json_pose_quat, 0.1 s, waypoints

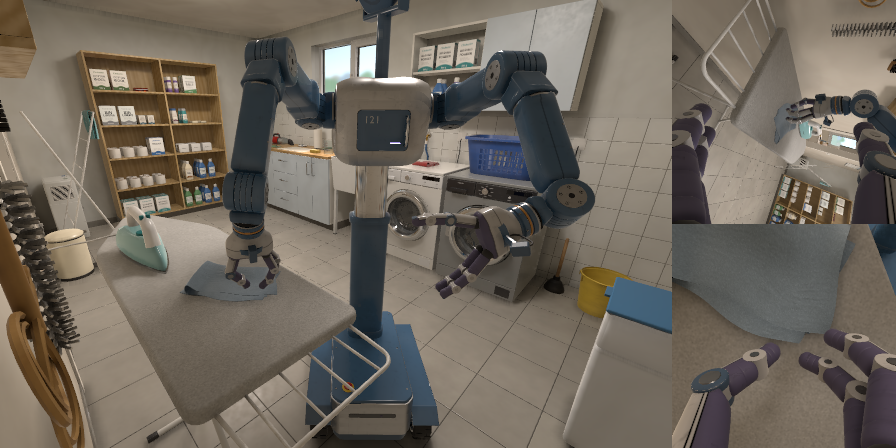R 548 -329 937, -29 -13 -95, -40 92 0, 28, tips 0 -12 145, 12 45 147, -12 21 147. L 651 37 1052, 5 -91 -40, 1 -40 92, 126, tips 0 76 146, 12 -74 147, -12 -74 147. Camera 1152 -136 1296, -94 -1 -34, -1 100 0
{"right": {"position": [0.548, -0.329, 0.937], "rotation": [0.156, 0.202, -0.966, 0.033], "gripper": 0.028, "thumb": [0.000, -0.012, 0.145], "index": [0.012, 0.045, 0.147], "middle": [-0.012, 0.021, 0.147]}, "left": {"position": [0.651, 0.037, 1.052], "rotation": [0.546, 0.837, 0.019, 0.018], "gripper": 0.126, "thumb": [0.000, 0.076, 0.146], "index": [0.012, -0.074, 0.147], "middle": [-0.012, -0.074, 0.147]}}

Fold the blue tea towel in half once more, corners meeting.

{"right": {"position": [0.546, -0.333, 0.938], "rotation": [0.160, 0.245, -0.955, 0.041], "index": [0.012, 0.044, 0.147], "middle": [-0.012, 0.022, 0.147]}, "left": {"position": [0.651, 0.036, 1.052], "rotation": [0.547, 0.837, 0.019, 0.018], "thumb": [0.000, 0.075, 0.145], "index": [0.012, -0.073, 0.147], "middle": [-0.012, -0.073, 0.147]}}
